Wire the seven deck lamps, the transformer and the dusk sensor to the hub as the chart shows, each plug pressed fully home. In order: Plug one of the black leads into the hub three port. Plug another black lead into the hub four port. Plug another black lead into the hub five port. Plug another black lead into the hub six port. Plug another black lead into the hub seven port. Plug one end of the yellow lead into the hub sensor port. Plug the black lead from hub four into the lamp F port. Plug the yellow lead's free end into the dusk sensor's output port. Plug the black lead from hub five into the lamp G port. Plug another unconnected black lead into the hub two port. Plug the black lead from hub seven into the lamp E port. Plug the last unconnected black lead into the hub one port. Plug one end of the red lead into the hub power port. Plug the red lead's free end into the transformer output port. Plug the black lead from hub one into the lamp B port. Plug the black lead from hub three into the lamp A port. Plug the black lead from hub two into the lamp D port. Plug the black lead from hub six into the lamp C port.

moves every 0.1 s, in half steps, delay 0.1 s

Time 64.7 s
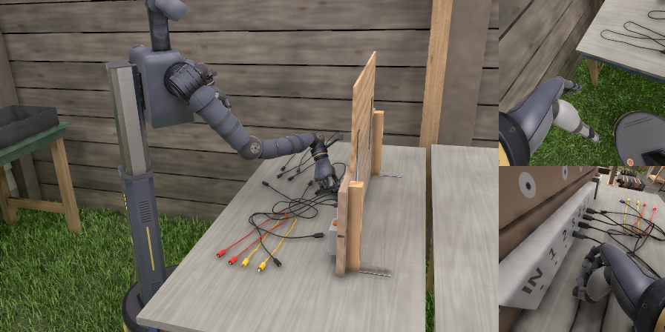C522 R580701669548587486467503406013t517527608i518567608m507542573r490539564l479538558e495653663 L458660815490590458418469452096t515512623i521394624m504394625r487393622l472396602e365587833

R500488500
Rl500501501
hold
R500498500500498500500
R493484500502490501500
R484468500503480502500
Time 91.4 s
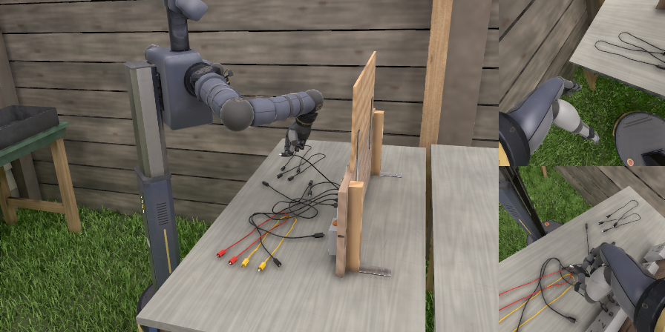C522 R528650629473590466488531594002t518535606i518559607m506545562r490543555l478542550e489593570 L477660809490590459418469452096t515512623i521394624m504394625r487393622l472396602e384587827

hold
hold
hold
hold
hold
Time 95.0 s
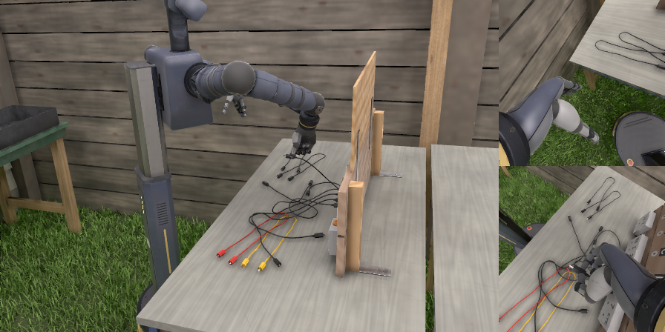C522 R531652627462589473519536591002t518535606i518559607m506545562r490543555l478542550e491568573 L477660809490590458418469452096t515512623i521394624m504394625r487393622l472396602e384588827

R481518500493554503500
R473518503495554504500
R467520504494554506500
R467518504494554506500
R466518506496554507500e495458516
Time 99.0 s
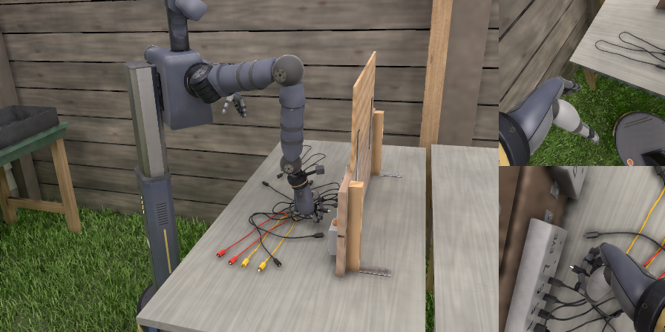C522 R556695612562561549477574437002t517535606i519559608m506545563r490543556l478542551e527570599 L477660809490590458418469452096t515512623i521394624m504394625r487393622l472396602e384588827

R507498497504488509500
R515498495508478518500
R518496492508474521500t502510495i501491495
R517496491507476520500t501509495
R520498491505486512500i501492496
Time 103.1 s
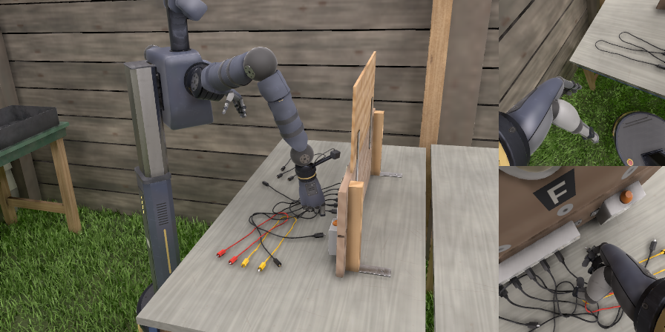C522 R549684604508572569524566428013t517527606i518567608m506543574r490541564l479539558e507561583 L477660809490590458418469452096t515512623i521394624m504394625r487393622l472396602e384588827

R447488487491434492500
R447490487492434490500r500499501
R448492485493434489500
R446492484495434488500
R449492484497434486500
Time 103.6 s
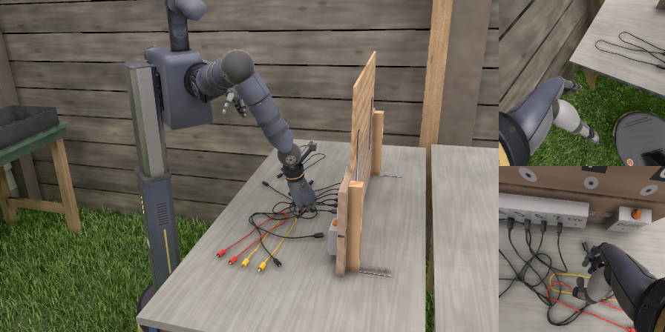C522 R533681600475578557568556452013t517527606i518567608m506543574r490540566l479539559e491561575 L477660809490590458418469452096t515512623i521394624m504394625r487393622l472396602e384588827

R452494483498434487500
R454496480500434488500
R457498479500434488500
R458498477501434487500
R461500475504434489500
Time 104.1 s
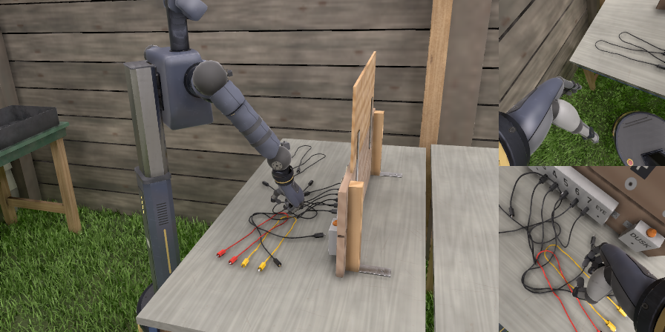C522 R519680593456583534589546502013t517527606i518567608m506543574r490540566l479539559e472566569 L477660809490590458418469452096t515512623i521394624m504394625r487393622l472396602e384588827

R464500474506434490500
R468502472506434490500
R469504470508432491500
R473504470510432492500
R476504470509434493500
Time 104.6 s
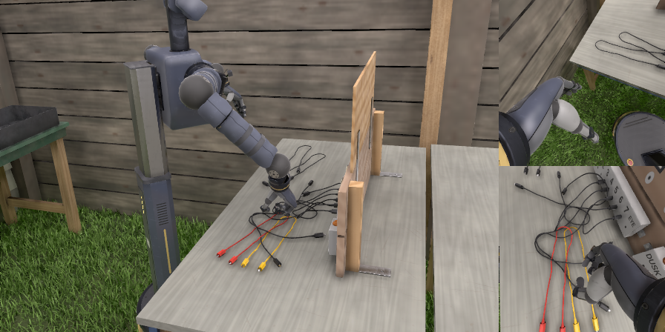C522 R510681585450586510574536557013t517527606i518567608m506543574r490540566l479539559e462575567 L477660809490590458418469452096t515512623i521394624m504394625r487393622l472396602e384588827

R480508467510434494500
R481510465511434497500
R485510463512434500500
R487512462512434500500
R489514463512434500500
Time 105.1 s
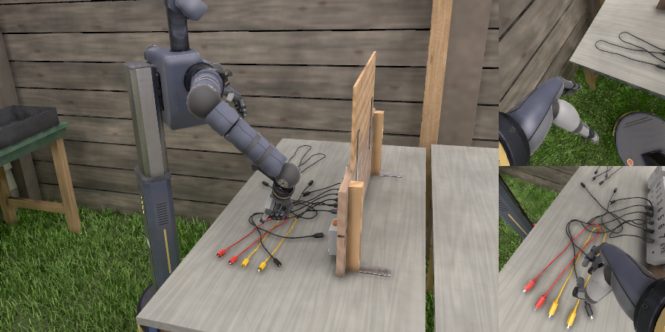C522 R505683576453588490532527591013t517527606i518567608m506543574r490540566l479539559e467582566 L477660809490590458418469452096t515512623i521394624m504394625r487393622l472396602e384588827

R489514463510434503500
R492516463510434506500
R495520462510434506500
R495524465508436507500
R494526466507436509500
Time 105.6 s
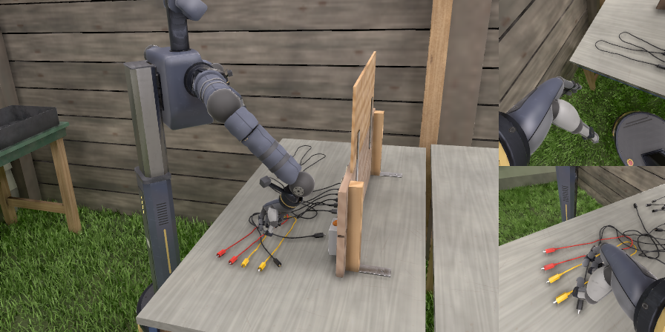C522 R503688564464589472466515593013t517527606i518567608m506543574r490540566l479539559e480586568 L477660809490590458418469452096t515512623i521394624m504394625r487393622l472396602e384588827

R497532470506434510500
R501538475506434510500e566512518
R502540480503438511500
R502538485501442510500
R501528491502456508500
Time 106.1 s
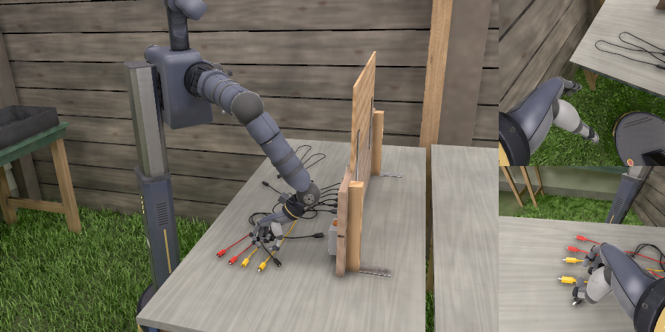C522 R503697556475587459422507562013t517527606i518567608m506543574r490540566l479539559e496589573 L477660809490590458418469452096t515512623i521394624m504394625r487393622l472396602e384587827

R496518495501472505500
R497510498499486502500
hold
R499500502500500500500
hold
hold
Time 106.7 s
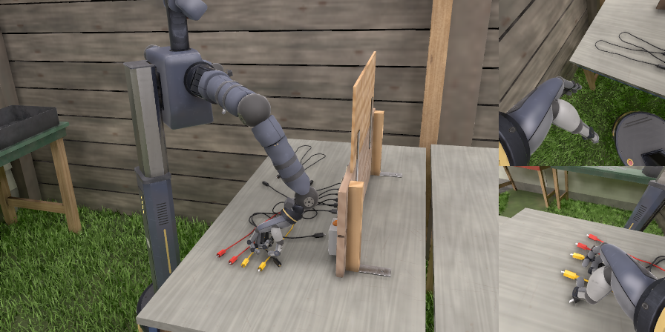C522 R503701555482587454409502541013t517527606i518567608m506543574r490540566l479539559e501592575 L477660809490590458418469452096t515512623i521394624m504394625r487393622l472396602e384587827

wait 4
R496512484
R491526469
R492532474499502502500
R495530488e517526515
R499526497
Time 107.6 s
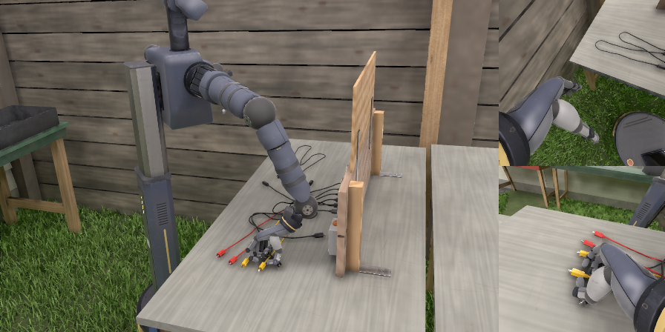C522 R502707550480586454409502542013t517527606i518567608m506543574r490540566l479539559e505595577 L477660809490590458418469452096t515512623i521394624m504394625r487393622l472396602e384587827

R498518499
R502510501
Rt500500501i499500501
hold
R503508499
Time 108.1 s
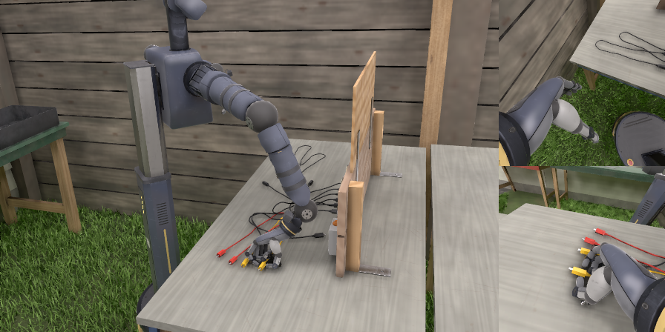C522 R501709550480586453409502542013t518527606i518566607m506543574r490540566l479539559e507599579 L477660809490590458418469452096t515512623i521394624m504394625r487393622l472396602e384587827

Ri498501501
Rt499499501i498501502
Rt500504501i500497502
Rt500505500i500496501
hold
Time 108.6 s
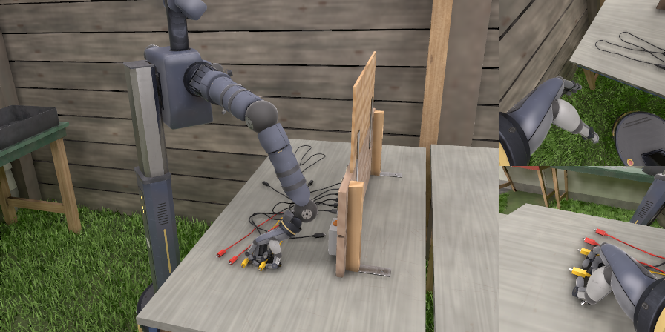C522 R501709550480586454409502542012t518528607i518565607m506543574r490540566l479539559e506598579 L477660809490590458418469452096t515512623i521394624m504394625r487393622l472396602e384587827

Ri500495501
R505508499501498498500i500496501
Rt499502500i500496501
Rt499500501i500496501
Rt500501499i500497499
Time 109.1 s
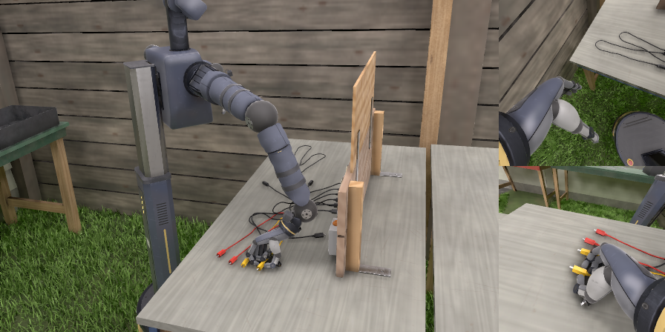C522 R501709550480586454409501542005t518532606i518561607m506543574r490540566l479539559e506598579 L477660809490590458418469452096t515512623i521394624m504394625r487393622l472396602e384587827

Rt501510495i502490495m500500498r500500498l500500499
Rt502518490i504483490m500500497r500500497l501500497
Rt502520489i504482490m500500497
R502506501m500500497r500500497
R502506501t502519490m500500497r500500497l500500498
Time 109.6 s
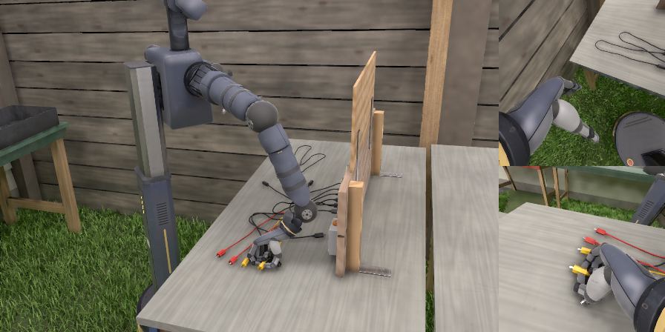C522 R501709550481587454409502541002t519534605i519558605m506543571r490540563l479539557e506598579 L477660809490590458418469452096t515512623i521394624m504394625r487393622l472396602e384587827

Rm500500497l500500498
Rm500500497r500500497l500501498
hold
R502506501t502519489m500500497r500501497l500501498
R500500500
R500492500
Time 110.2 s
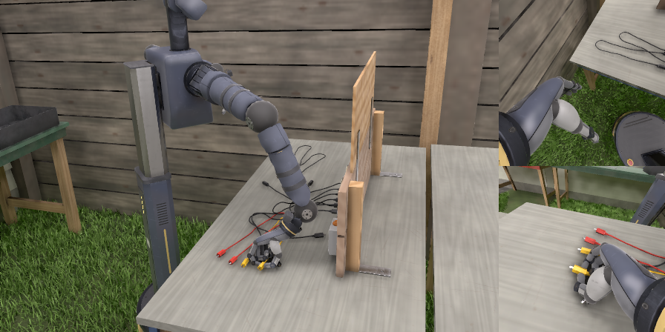C522 R501709550481586454409502541001t519535605i519558606m507544566r491540559l479540554e506598579 L477660809490590458418469452096t515512623i521394624m504394625r487393622l472396602e384587827

R500480500500502500500i504483490m500501498r499501499l500501498
R500468500500506500500t501515491i503486492r499501498
R499460502499516497500t501510495i502489495m500501498l500501498
R502454501499528495500t500507496i501492496m500501498r500501499
R505456503497544493500m500501499r500502499
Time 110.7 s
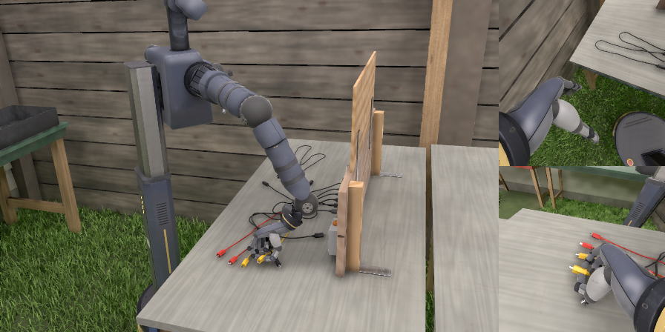C522 R501702550478587455413503549002t518535606i518558606m507545563r490542556l478542551e502594576 L477660809490590458418469452096t515512623i521394624m504394625r487393622l472396602e384587827

R509460508496558491500
R510464511493564491500t502511494i502490495
R512466514491566492500t502513493i502489494
R515468518491568492500t502512494
R517472522491568492500t502509495i502492496
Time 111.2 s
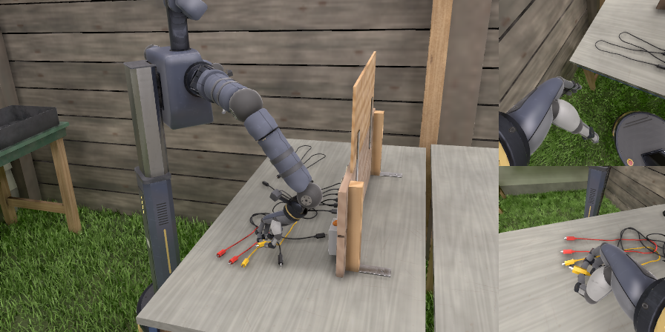C522 R504691554463587467453513587003t518534606i518558606m507545562r490543555l478542550e495587572 L477660809490590458418469452096t515512623i521394624m504394625r487393622l472396602e384587827

R519476523490566494500t502512494i502490495
R520480526490566497500t502511494
R520482528489566498500t502512494
R520484528488566500500t501508496i501493497
R522488529488566500500
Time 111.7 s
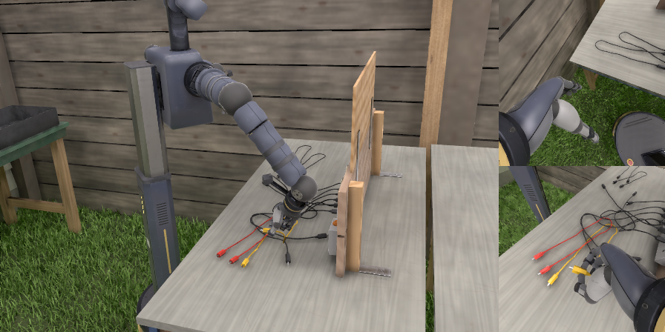C522 R508685561451586486514524596003t518534606i519558606m507545562r490543555l478542550e488582570 L477660809490590458418469452096t515512623i521394624m504394625r487393622l472396602e384587827

R522490529489566503500
R523490528488566505500
R523492528490566506500t502510495i502492496e460490493
R520494528491566507500t502512494i502490495e456494492
R522496529491566507500t502514492i502488493l500500501e457496493
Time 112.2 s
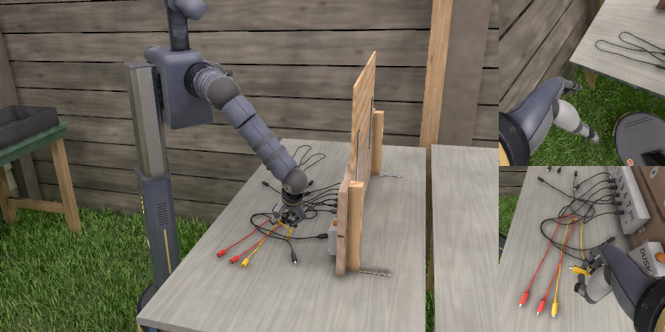C522 R514683570446583510565535567003t518534606i519558607m507545562r490543555l478542550e480577568 L477660809490590458418469452096t515512623i521394624m504394625r487393622l472396602e384587827

R520496528492566509500t502516491i502486492e461494495
R522496529494566510500t503518490i503485491e470488499
R523498528494566510500t503520488i504483489e486484501
R523500528496566511500e486486501
R523500528498568511500t503520488i504482489
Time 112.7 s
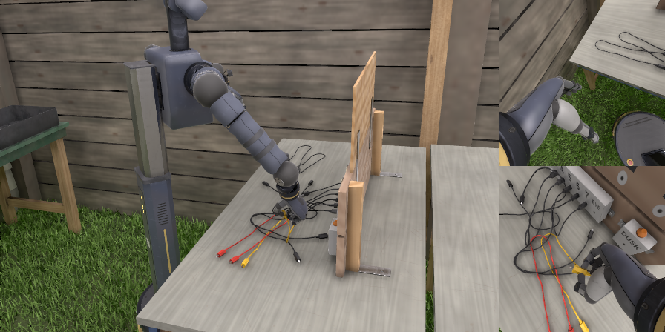C522 R520682578451581534587544521002t518535606i519558606m507545562r490543555l478542551e472574567 L477660809490590458418469452096t515512623i521394624m504394625r487393622l472396602e384587827

R523500528500568512500
R521500527502566513500e515476506
R523502528503566511500e515480506
R523502528505566512500
R521504527506566510500t503518489i504483490
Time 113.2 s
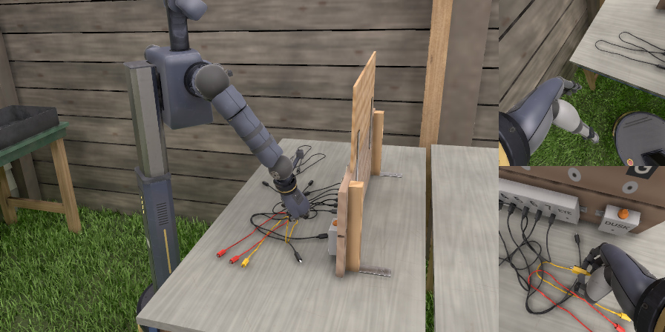C522 R528682587475576561575555462002t518535606i519558607m507545562r490543555l478542551e473569569 L477660809490590458418469452096t515512623i521394624m504394625r487393622l472396602e384587827

R521506527508568510500t503516491i503485492e538480511
R521506527508568510500t502513494i502488494l500500499e541482513
R524504526509566508500t502509496i502491496
R526506527510566506500
R525508524511566504500l501500500
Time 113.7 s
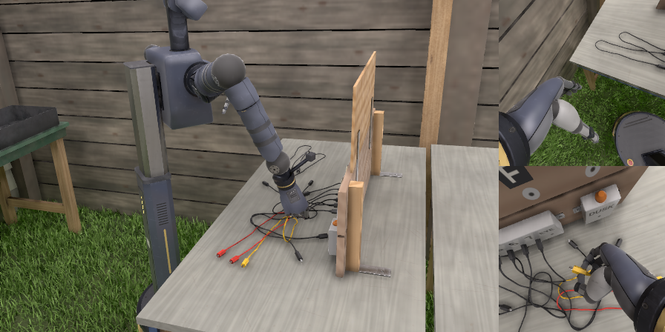C522 R534683594507570571540563433002t518534606i518558607m507545562r490543555l478542550e485563573 L477660809490590458418469452096t515512623i521394624m504394625r487393622l472396602e384587827

R523508523512566503500t501510495e569488532
R524508522511566502500
R527510521511564502500e567500533
R529512515510556499500e557508529
R528514512510546499500e549514527
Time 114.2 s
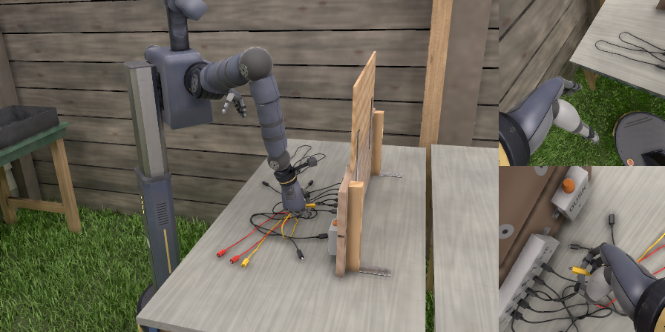C522 R544685601551563559490572431003t518534606i520558607m507545562r490543555l478542550e504561581 L477660809490590459418469452096t515512623i521394624m504394625r487393622l472396602e384587827

R527520509505532499500e538520518
R526526504503516499500e529526510
R519532500e524530507
R516532496e521530508
R511524497e512524503
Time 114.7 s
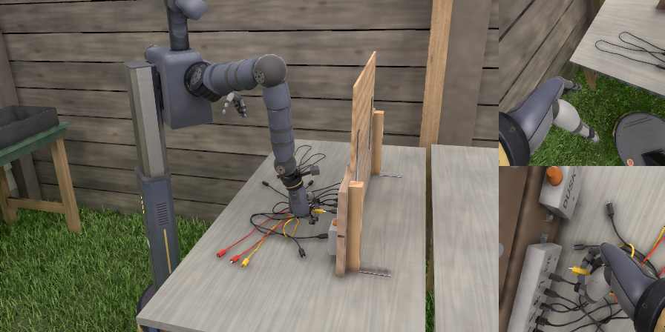C522 R551692602562560550478575437003t518534606i520558607m507545562r490543555l478542550e513567586 L477660809490590458418469452096t515512623i521394624m504394625r487393622l472396602e384587827

R505516499e510516503
R503508499e507508504
Re502502501
R502498501500502500500
hold
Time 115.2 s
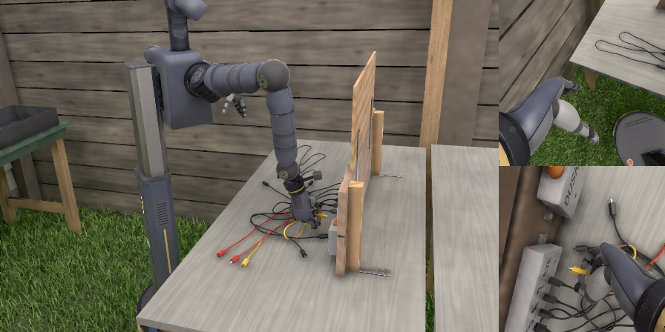C522 R553695602562560550478575437003t518534606i520558607m507545562r490543555l478542550e516571587 L477660809490590458418469452096t515512623i521394624m504394625r487393622l472396602e384587827

hold
R512500495500502507500
R526500492503506511500e523492523
R531500491502506508500t501512494i501490495e519494518
R527500490t501510495i501491496e513498513
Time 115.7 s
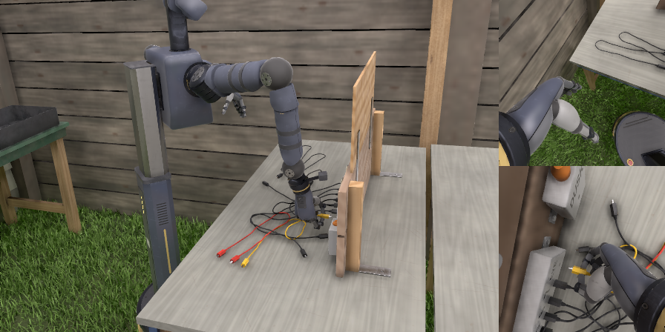C522 R555695601561562549473574439003t518534606i520558607m507545562r490543555l478542550e518570589 L477660809490590458418469452096t515512623i521394624m504394625r487393622l472396602e384587827

R520500493
R515500495
R512500495
R509500496
R513498498t502511494i501490495e506498506
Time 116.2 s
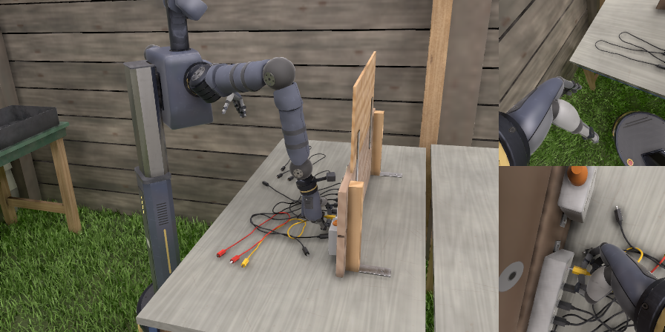C522 R561695599561563548471574439003t517534606i520558607m507545562r490543555l478542550e520570591 L477660809490590458418469452096t515512623i521394624m504394625r487393622l472396602e384587827

R517496499t502514493i501488494e506498506
R521496496t503516492i502486492e506498506
R524496495t503517490i502484490e506500506
R524498495t505519489i504482489e504500505
R525498496t505520488i504481488e504500505
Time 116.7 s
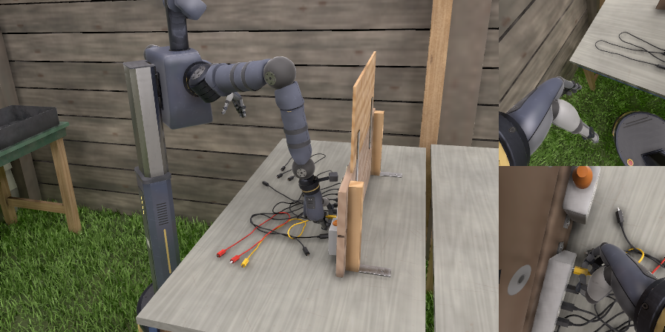C522 R562695598560564548470574439001t515536605i518558607m507545562r490543555l478542550e521570592 L476660809490590458418469452096t515512623i521394624m504394625r487393622l472396602e384587827

Re504500505
R523496497
R523496497
hold
hold
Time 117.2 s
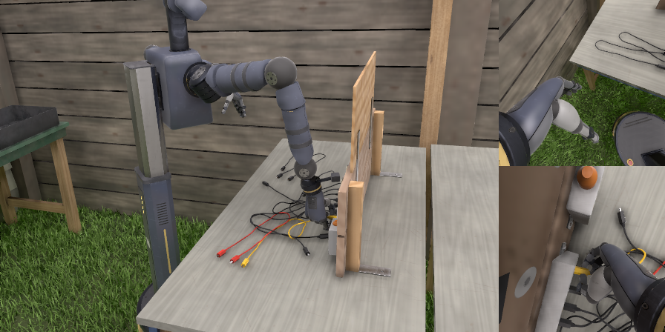C522 R563695598560564548470574439001t514536605i519558607m507545562r490543555l478542550e522570593 L477660809490590458418469452096t515512623i521394624m504394625r487393622l472396602e384588827

R510498499m500500501r500500501l500500501
R503500499t505513494i503487492m500499503r500499502
R500500500t504501499i500499498m500499506r500497505l501498505
R501500498500498500500t503493502i499508500m500499509r500499506l501497506
R503500499t502492501i499509501m500500507r500498508l501498507
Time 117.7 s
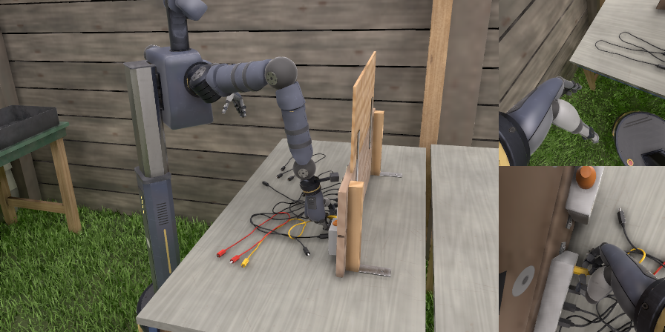C522 R563695598561563548471574439002t515535605i518559607m507544566r490541559l478541553e522570592 L477660809490590458418469452096t515512623i521394624m504394625r487393622l472396602e384587827

R500500500t502491501i499509501m500500502
R493496496t500495500i499504500m500499504
R485488494t500498500i500501500r500500502l500500502
R472474493i500499500l500500501e488472497
R459460494t500501500e484458500
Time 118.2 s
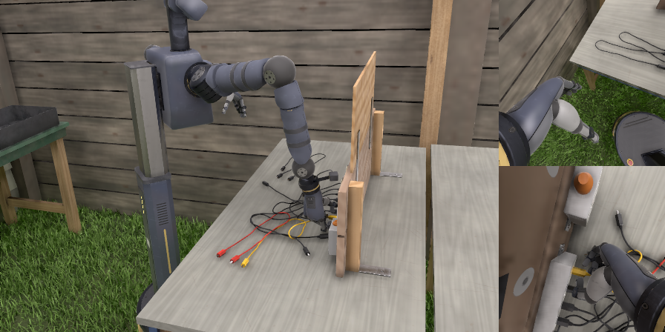C522 R562694597560563548471574439015t517526606i517568607m507543574r490540565l479539559e520569591 L477660809490590458418469452096t515512623i521394624m504394625r487393622l472396602e384588827

R444446508e483440509
R432436525e487430522
R428430534e490424533
R433432542
R452446537
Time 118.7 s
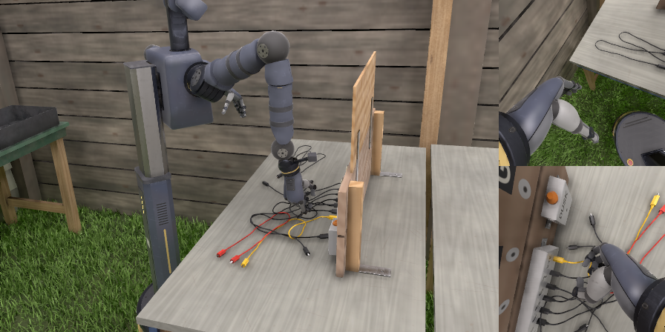C522 R544677602560564548471574439014t517527606i517567608m507543575r490540566l478539560e517552596 L477660809490590458418469452096t515512623i521394624m504394625r487393622l472396602e384587827

R471464525
R488482512
hold
hold
hold
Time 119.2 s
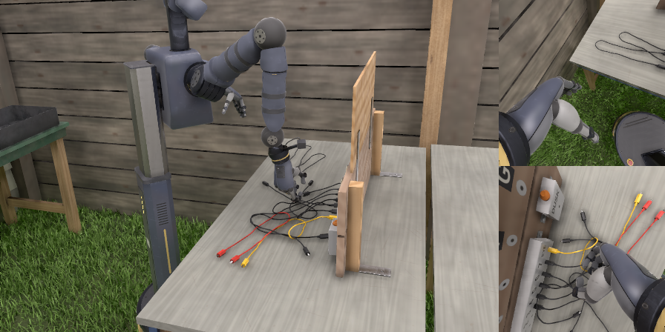C522 R539670606560563548471574439014t517527606i517567608m507543575r490540566l478539560e515543601 L477660809490590458418469452096t515512623i521394624m504394625r487393622l472396602e384587827

hold
R498500503
R497504510502496501500
R494508518504490505500
R492510525506484506500
R487512537508480507500
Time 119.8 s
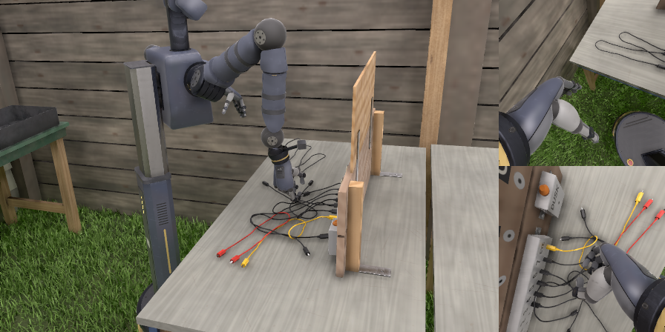C522 R538671608559563550472574439014t517527606i517567608m507543575r490540566l478539560e515544600 L477660809490590458418469452096t515512623i521394624m504394625r487393622l472396602e384587827

R482516545509474508500
R478518552511468509500e499518486
R476518556510464511500
R470518559510460511500
R468516562511454509500
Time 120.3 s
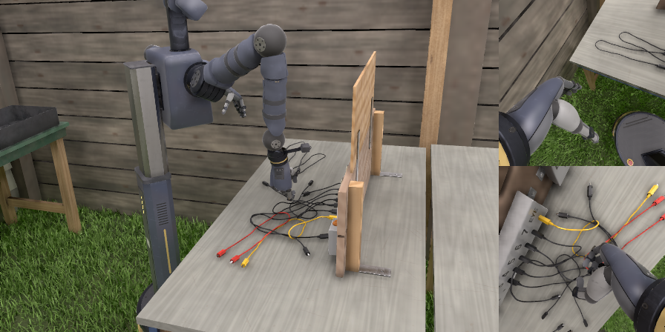C522 R532676622537562569482578439014t517527606i517567608m507543575r490540566l478539560e515548597 L477660809490590458418469452096t515512623i521394624m504394625r487393622l472396602e384587827

R463516562512448507500
R462514556510444506500
R462514552508442502500
R464514549505438499500e500536481
R468516542503436495500e492542474
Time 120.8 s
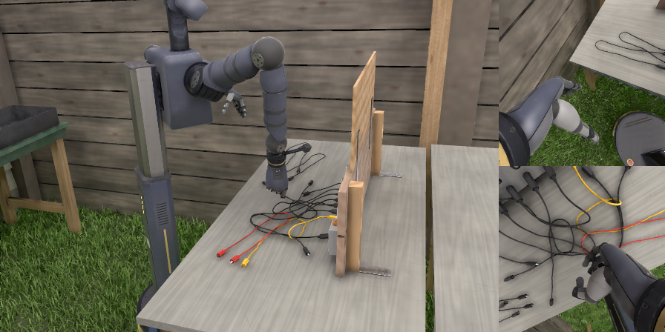C522 R521680638495557582506582444014t517527606i517567608m507543575r490540566l478539560e513556590 L477660808490590458418469452096t515512623i521394624m504394625r487393622l472396602e384587827

R474518531499436490500e489544472
R480520523497434486500e491548476
R491520515493434480500e490548478
R504522509489438475500e485550475
R516524507487442471500
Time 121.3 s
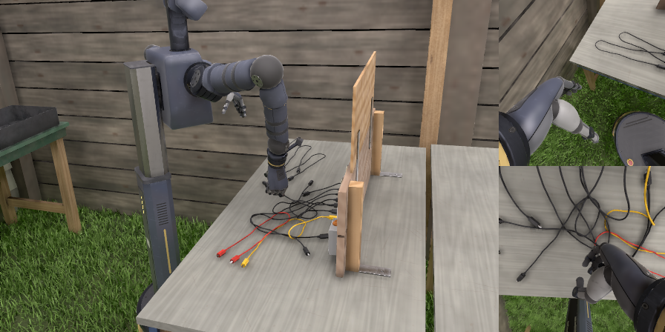C522 R513685645454561565546578459014t517527606i517567608m507543575r490540566l478539560e511568584 L477660809490590458418469452096t515512623i521394624m504394625r487393622l472396602e384587827

R529522506485446466500
R543518509485454459500
R557514518487464455500
R569504525489478452500
R573492530495496453500e450596482
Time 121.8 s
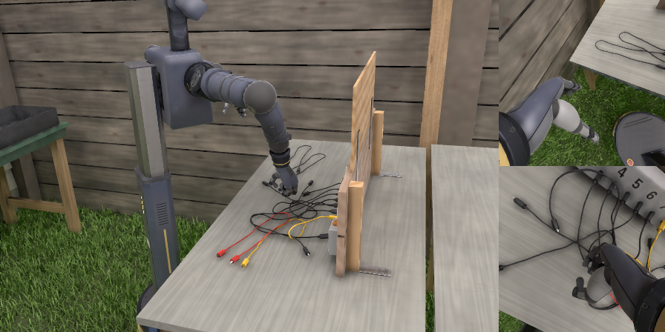C522 R522691647456584533584551481014t517527606i517567608m507543575r490540566l478539560e504586577 L477660809490590458418469452096t515512623i521394624m504394625r487393622l472396602e384587827

R568482531506512459500e435600484
R558478520510526467500e426598488
R554474507512534472500e425592497
R549474492513538478500e420588506
R542476476512540479500e416582513
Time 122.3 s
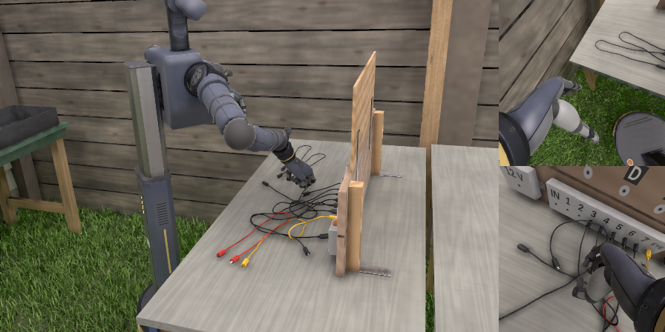C522 R542687653492592538593521470014t517527606i517567608m507543575r490540566l478539560e488611573 L477660809490590458418469452096t515512623i521394624m504394625r487393622l472396602e384587827

R536478459510542480500e415574517
R530478446507544484500e417568523
R520482435505546487500e418562528
R510486424503546488500e420556534
R500492418501546491500e423548536
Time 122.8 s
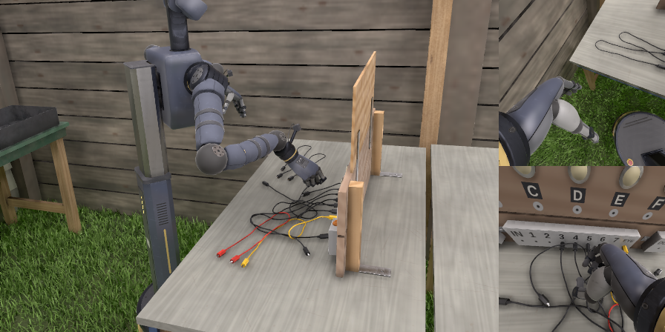C522 R552681643521588543579511440014t517527606i517567608m507543575r490540566l478539560e465630578 L477660809490590458418469452096t515512623i521394624m504394625r487393622l472396602e384587827

R489496417500546493500e428542539
R480498416499544495500e432536541
R472500418498540496500e437528539
R467500422497538498500e444524539
R464502427496536500500e450520538
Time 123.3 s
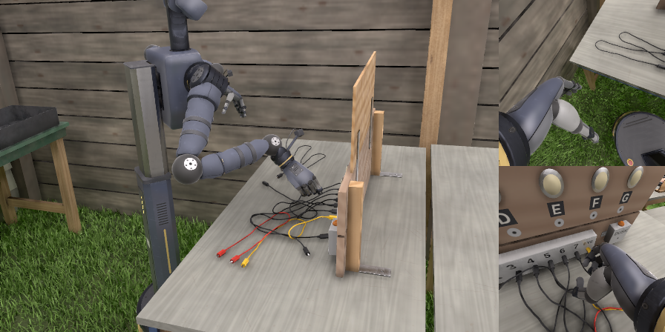C522 R549679617544585528545507411014t517527606i517567608m507543575r490540566l478539560e446640588 L477660809490590458418469452096t515512623i521394624m504394625r487393622l472396602e384587827

R463504434496532500500e455516536
R462504443496530500500e460514532
R462504450497526501500e467510529
R466502459496522502500e473508526
R471502467496518502500e479506520
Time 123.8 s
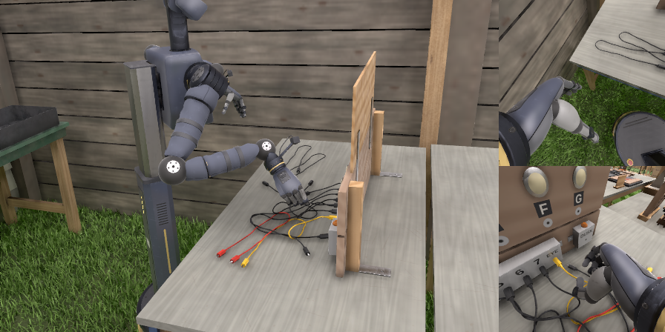C522 R540680599550586512517504401014t517527606i517567608m507543575r490540566l478539560e433644597 L477660809490590458418469452096t515512623i521394624m504394625r487393622l472396602e384587827

R479502476497512501500e485504514
R486502485499508502500
R492500493
hold
hold
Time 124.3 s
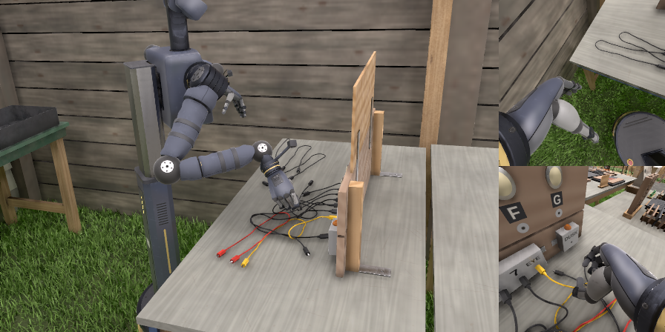C522 R534680593550587505506502400014t517527606i517567608m507543575r490540566l478539560e430645600 L477660809490590458418469452096t515512623i521394624m504394625r487393622l472396602e384587827

R510518494
R522540487498500499500
R533566484
R540584484e533526510
R534576490e533522508
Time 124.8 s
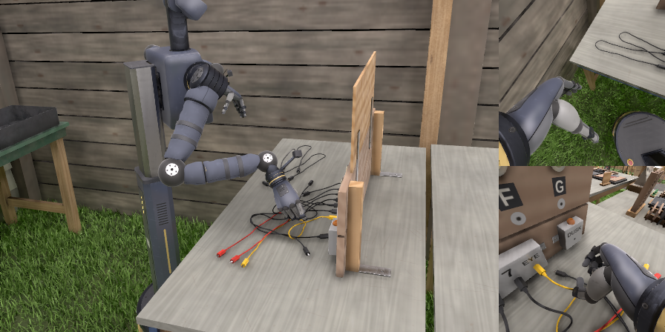C522 R540691590550587504506501400014t517527606i517567608m507543575r490540566l478539560e433648602 L477660809490590458418469452096t515512623i521394624m504394625r487393622l472396602e384587827

R524554495e523516509
R512526500
R502506501
R499500502
hold
